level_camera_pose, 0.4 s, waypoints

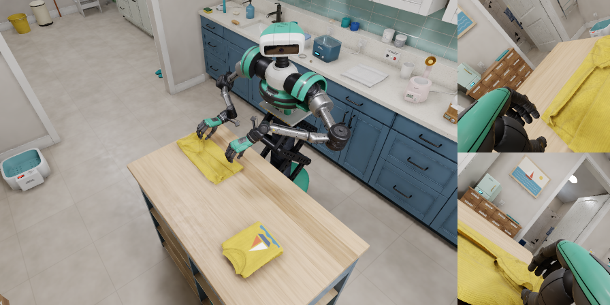R -196 1155 1331, -55 75 -35, -62 -66 -42, 29, tips 15 25 124, 21 69 125, 4 69 126, -12 70 122, -27 71 110. L -21 1066 1075, -20 98 -4, 95 21 22, 30, tips 15 -25 124, 21 -69 126, 4 -69 125, -12 -70 121, -28 -72 109. Base. Camera 1200, -3 69 72, 100 5 0
R451789583445575465438434458029t500500500i500500500m500500500r500500500l500500500 L495767519480598496595521522030t500500500i500500500m500500500r500500500l500500500 B500500500

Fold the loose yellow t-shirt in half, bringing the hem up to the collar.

R462774583465588467438452438030t499499500
